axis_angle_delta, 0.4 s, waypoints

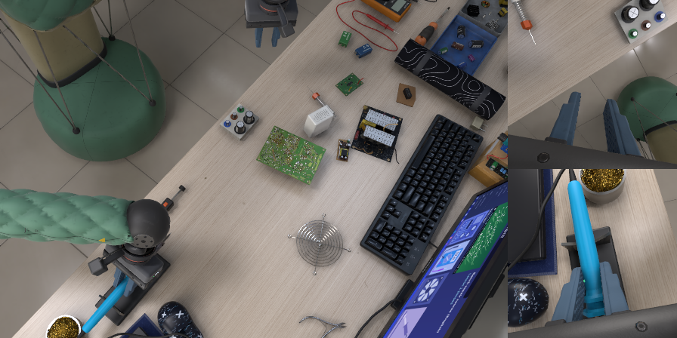R 864 -413 64, 6 -50 -86, -99 -11 0, 19. L 687 195 181, -1 0 -100, -64 -77 0, 28. Base. Camera 1111 -373 1036, -23 33 -92, 72 69 7

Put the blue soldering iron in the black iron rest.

right position: 0.1 -0.1 -1.4; rotation: -0.85 0.53 0.00 0.5; gripper: 0.0
base: 0.0 0.0 0.0
